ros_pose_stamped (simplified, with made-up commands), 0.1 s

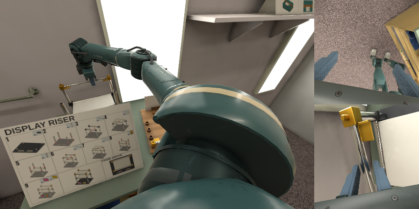R 659 -476 248, 34 -23 -91, -73 54 -41, 27. L 415 339 300, 0 0 -100, 0 -100 0, 110. Base. Head -64 38. Camera 67 -78 571, 34 -71 -62, -90 -44 0
right_pose: {position: {x: 0.6591, y: -0.4763, z: 0.2477}, orientation: {x: -0.442, y: 0.873, z: -0.182, w: 0.101}}
right_gripper: {position: 0.0272}
left_pose: {position: {x: 0.4153, y: 0.3393, z: 0.3002}, orientation: {x: 1.000, y: 0.000, z: 0.000, w: 0.000}}
left_gripper: {position: 0.1100}
base: {forward: 0.0000, left: 0.0000, turn_left: 0.000}
head: {pan: -1.117, tilt: 0.669}

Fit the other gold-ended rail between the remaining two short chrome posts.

right_pose: {position: {x: 0.6573, y: -0.4750, z: 0.2527}, orientation: {x: -0.442, y: 0.873, z: -0.182, w: 0.099}}
left_pose: {position: {x: 0.4151, y: 0.3394, z: 0.2998}, orientation: {x: 1.000, y: 0.000, z: 0.000, w: 0.000}}
base: {forward: 0.0001, left: 0.0000, turn_left: 0.000}
